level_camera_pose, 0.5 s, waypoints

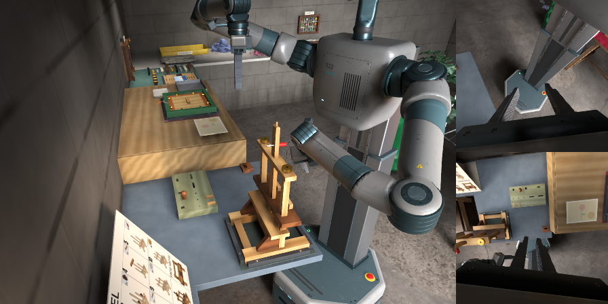R 26 328 1029, 0 100 -1, -1 1 100, 21. L 314 621 939, 37 77 52, 93 -32 -18, 70. Base. Camera 759, -1 50 86, 100 3 0
R507582507500600499499501600021 L578655485537577552593468482070 B500500500

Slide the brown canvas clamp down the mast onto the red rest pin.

R506582508500600500499500600021 L535668514500588547600499503070
